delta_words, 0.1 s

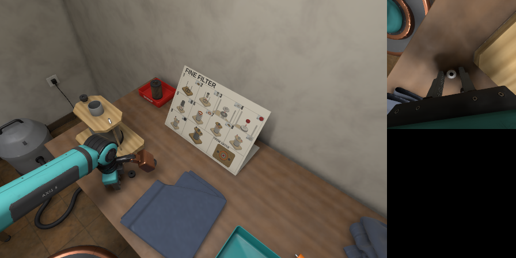R -290 820 413, 0 100 0, -23 0 97, 36. Base. Camera 1654, 1 76 65, 100 -1 0

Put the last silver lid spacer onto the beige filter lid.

R left 1 close 36 B500500500
